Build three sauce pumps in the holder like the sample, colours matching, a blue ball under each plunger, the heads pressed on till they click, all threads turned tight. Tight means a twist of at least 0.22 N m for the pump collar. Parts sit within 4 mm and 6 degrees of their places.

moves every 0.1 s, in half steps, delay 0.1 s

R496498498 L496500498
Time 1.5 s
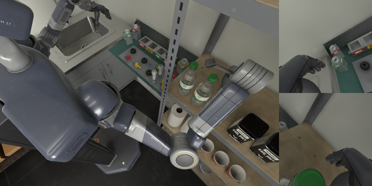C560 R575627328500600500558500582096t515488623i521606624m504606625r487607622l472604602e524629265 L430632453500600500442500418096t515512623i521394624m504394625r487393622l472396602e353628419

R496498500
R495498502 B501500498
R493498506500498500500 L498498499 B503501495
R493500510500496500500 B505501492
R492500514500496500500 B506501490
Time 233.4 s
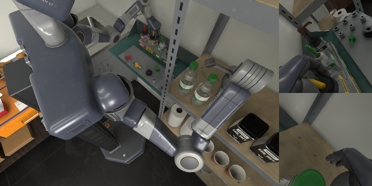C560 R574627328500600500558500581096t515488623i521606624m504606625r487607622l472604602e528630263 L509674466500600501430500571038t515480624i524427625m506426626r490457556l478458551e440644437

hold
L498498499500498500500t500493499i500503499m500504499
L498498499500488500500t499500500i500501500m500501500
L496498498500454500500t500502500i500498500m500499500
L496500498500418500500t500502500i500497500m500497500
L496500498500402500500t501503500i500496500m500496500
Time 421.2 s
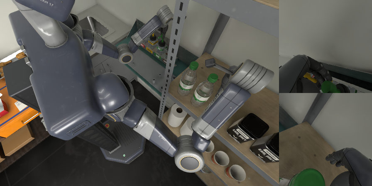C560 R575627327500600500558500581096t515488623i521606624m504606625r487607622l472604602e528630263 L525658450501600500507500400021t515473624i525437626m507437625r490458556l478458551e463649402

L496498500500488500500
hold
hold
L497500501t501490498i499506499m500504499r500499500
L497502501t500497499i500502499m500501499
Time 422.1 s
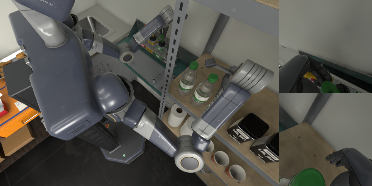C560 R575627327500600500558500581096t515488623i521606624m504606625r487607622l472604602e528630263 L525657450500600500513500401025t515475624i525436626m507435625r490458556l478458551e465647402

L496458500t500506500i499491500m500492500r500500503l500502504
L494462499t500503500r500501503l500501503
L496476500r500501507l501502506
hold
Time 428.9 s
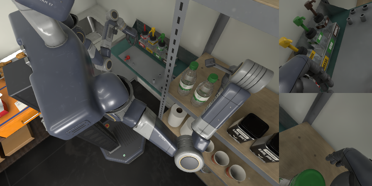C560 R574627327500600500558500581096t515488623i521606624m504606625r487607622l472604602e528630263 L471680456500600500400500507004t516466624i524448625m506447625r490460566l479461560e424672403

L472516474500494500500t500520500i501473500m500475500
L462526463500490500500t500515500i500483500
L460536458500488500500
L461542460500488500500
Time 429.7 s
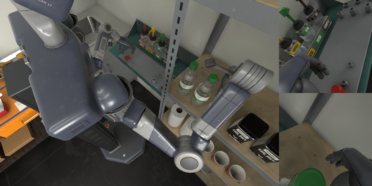C560 R574627327500600500558500581096t515488623i521606624m504606625r487607622l472604602e528630263 L460692444500600501400500496053t515487624i524419625m506419625r490460566l479461560e410675383

hold
hold
L497508501t500498500i500502500m500501500
L499518502499500497500t500495500i500505500m500505500
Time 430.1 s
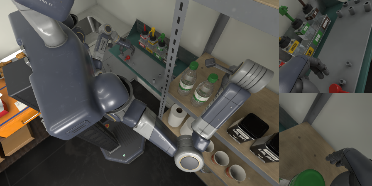C560 R575627328500600500558500582096t515488623i521606624m504606625r487607622l472604602e528630263 L459692444500600501400500496053t515487624i524419625m506419625r490460566l479461560e410675383

L499526502t500495500
L498530504t500495500i500505500m500505500
L497528501t500496500i500505500m500504500
L498520499t500496500i500505500m500504500
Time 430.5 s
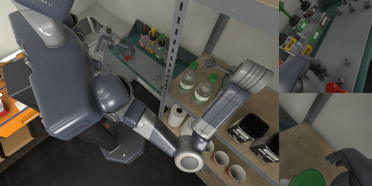C560 R575627328500600500558500581096t515488623i521606624m504606625r487607622l472604602e528630263 L460698445501600500400501496042t515482624i524425625m506425625r490460566l479461560e408675381

L498510499t500496500i500505500m500504500
Lt499496500i500505500m500504500
Lt499496500i500504500m500504500
Lt499496500i500505500m500504500
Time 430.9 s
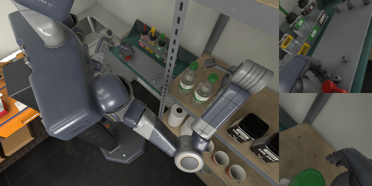C560 R574627327500600500558500581096t515488623i521606624m504606625r487607622l472604602e528630263 L460700444501600500400501496033t516478625i524431625m506430625r490460566l479461560e408675380

Lt499495500i500505500m500504500
Lt499495500i500505500m500504500
Lt499495500i500505500m500504500
Lt499500499i499500500m500504500
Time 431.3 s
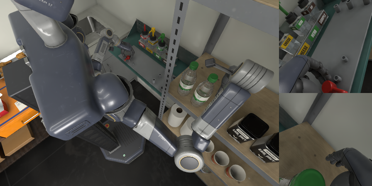C560 R575627327500600500558500581096t515488623i521606624m504606625r487607622l472604602e528630263 L460700444501600500400501496024t516474625i524436626m506435625r490460566l479461560e408675380

Lm500504500
Lt499494499i499503499m500501500
Lt500485497i500508498m500503498r500500498l500500498
Lt501481495i499510497m500505497r500500497l501500497
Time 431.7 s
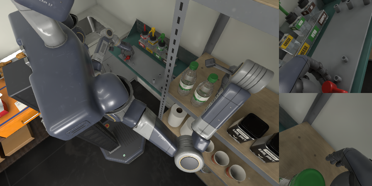C560 R575627327500600500558500581096t515488623i521606624m504606625r487607622l472604602e528630263 L460700444501600500400501496023t516474624i523436625m506437625r490460566l479461560e408675380

L499492502t500483495m500506497
L501478503r500500497l501499497
L511460514500502500500t501485496r500500497
L525442531500506500500l501500498
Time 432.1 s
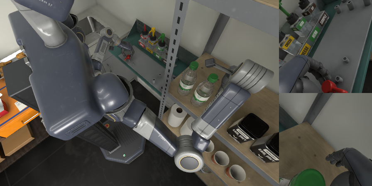C560 R574627327500600500558500581096t515488623i521606624m504606625r487607622l472604602e528630263 L460697445501600500400501496021t515472624i524437625m506436625r490460562l479461556e410675384

L539432546500508500500r500500497l500500498
L544428553500508500500
L546426554498508499500r500499497l500500498
L546426554500508500500
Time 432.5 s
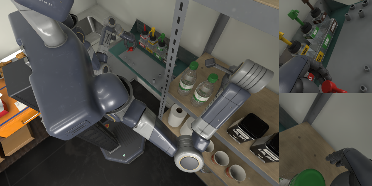C560 R575627328500600500558500581096t515488623i521606624m504606625r487607622l472604602e528630263 L469682455501600500400501502021t515472624i524437625m506437625r490460559l479460554e424672402

L544426553500510500500t502484496l500499498
L544424553500510500500t502483495i499510497m500507497r499499499
L546424554500510500500
L546426554501508498500t502481495i498511497m500508497r500499499l500499499
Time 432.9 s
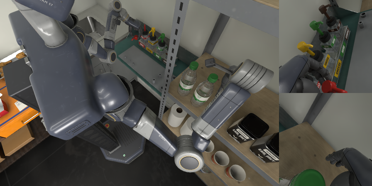C560 R574627328500600500558500581096t515488623i521606624m504606625r487607622l472604602e528630263 L480666467500600499400500509020t515472624i524437625m506437625r490459557l478459552e435660421

L546432554501508498500t503479494i498512497m500509497r500499499
L547440552503508499500t503478493i497513496
L539462546503506499500r500499499
L527494532m499509496
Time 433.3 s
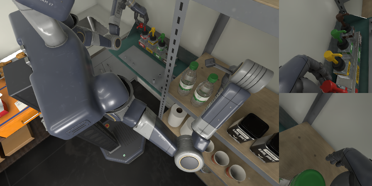C560 R575627328500600500558500581096t515488623i521606624m504606625r487607622l472604602e528630263 L491652479500600500401500515020t516472624i524437626m506437625r490458556l478459551e443647433

L514510517
L504506506t502482495i499512496m500508497
Lt502485496i499510497m500506498
L496500498500500500500
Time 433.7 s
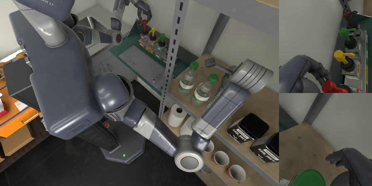C560 R574627328500600500558500581096t515488623i521606624m504606625r487607622l472604602e528630263 L494653483500600500401500516020t516472624i524437626m506437625r490457556l478459551e443645434

hold
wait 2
L498498499
hold
hold
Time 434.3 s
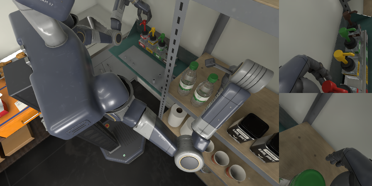C560 R574627328500600500558500581096t515488623i521606624m504606625r487607622l472604602e528630263 L494653483500600500401500516020t516472625i524437626m506437625r490457556l478459551e443645434

hold
L499502497499502502500
L501506498498502504500
L500510500498502504500
L500510500
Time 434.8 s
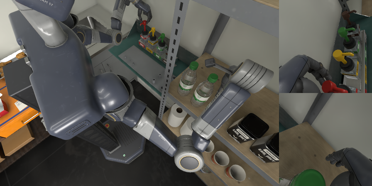C560 R574627328500600500558500581096t515488623i521606624m504606625r487607622l472604602e528630263 L494654482498600499402498517020t516472625i524437626m506437625r490457556l478459551e443645434

L498510499
L496510498
L496512498t501483495i498511496
L498516499t502481494i498512496m500507497
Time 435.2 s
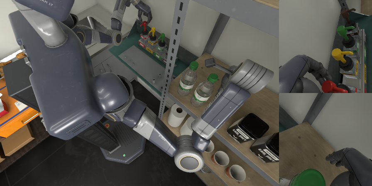C560 R574627327500600500558500581096t515488623i521606624m504606625r487607622l472604602e528630263 L494656482498600499402498517020t516472625i524437626m506437625r490457556l478459551e443646434

L498516499t502479494i498513496m500508497
Lt502478493i498513496
hold
hold
L496514500t501489497i499507498m500504499
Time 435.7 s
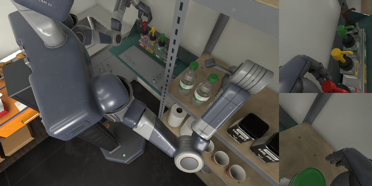C560 R574627327500600500558500581096t515488623i521606624m504606625r487607622l472604602e528630263 L495656482499600500402499517020t516472624i524438625m506438624r490457556l478459551e443646434

Lt500501500i500501500m500501500
Lt500502500i500498500m500498500
Lt500502500i500497500m500497500
Lt500503500i500495500m500496500
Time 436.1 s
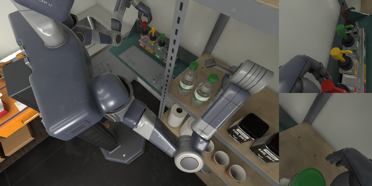C560 R575627328500600500558500581096t515488623i521606624m504606625r487607622l472604602e528630263 L494658482498600499402498517023t516475624i524437626m506437624r490457556l478459551e443647433

L496498498t500507500i500490500m500492501r500501502l500501501
L496482498t500505500r500502506l501502505
L496466498t499502500i499495500m500494501r500501504
L498460499r500501503
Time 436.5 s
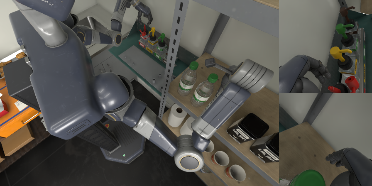C560 R574627328500600500558500581096t515488623i521606624m504606625r487607622l472604602e528630263 L494656482498600499402498517037t516480624i524427626m506429625r490459559l478460554e443645434

L498464499r500501505l500500502
L498478499l500500502
Lr500500504
Ll500500502
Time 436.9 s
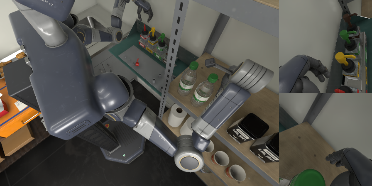C560 R575627328500600500558500581096t515488623i521606624m504606625r487607622l472604602e528630263 L494650482498600499402498517038t515480624i523427626m506427625r490460564l479461557e444642436

hold
Lr500500501l500500502
hold
hold
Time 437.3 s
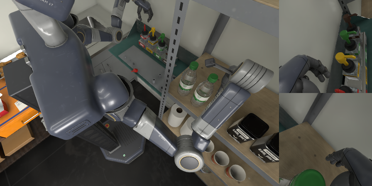C560 R574627328500600500558500581096t515488623i521606624m504606625r487607622l472604602e528630263 L494650482498600499402498517038t515480624i523427626m506427625r490460566l478461559e444643436

hold
hold
hold
hold
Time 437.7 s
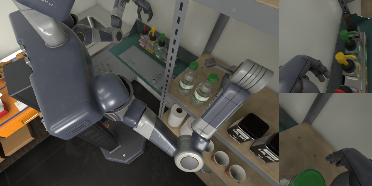C560 R574627328500600500558500581096t515488623i521606624m504606625r487607622l472604602e528630263 L494650482498600499402498517038t515480624i523427626m506427625r490460566l478461559e444643436

hold
hold
hold
hold
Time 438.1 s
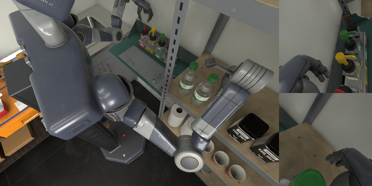C560 R574627328500600500558500581096t515488623i521606624m504606625r487607622l472604602e528630263 L494650482498600499402498517038t515480624i523427626m506427625r490460566l478461559e444643436

hold
hold
hold
hold
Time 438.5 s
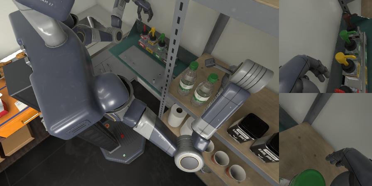C560 R574627328500600500558500581096t515488623i521606624m504606625r487607622l472604602e528630263 L494650482498600499402498517038t515480624i523427626m506427625r490460566l478461559e444643436

R497498497 L492500488501502498500t500503500i500497500m500496500
R498500495 L487500476502504496500
R498500490 L481498460502506496500
R497502488 L475498445501510498500
